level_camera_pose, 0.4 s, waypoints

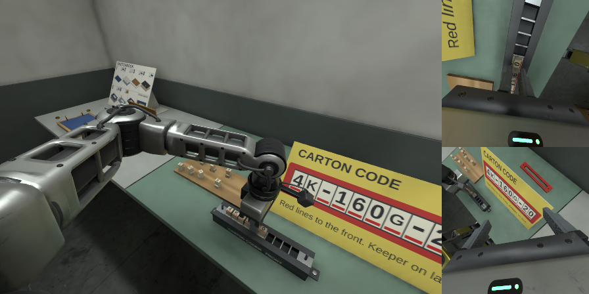R 451 162 129, -23 79 57, 93 0 37, 110. L 90 420 279, 0 100 0, -59 0 -81, 14. Base. Head 29 34. Camera 476, 0 55 83, 100 0 0
R613540282477579557593500537110 L523605320500600500441500419014 B500500500 E500500

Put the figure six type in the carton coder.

L523607320500600500441500419010
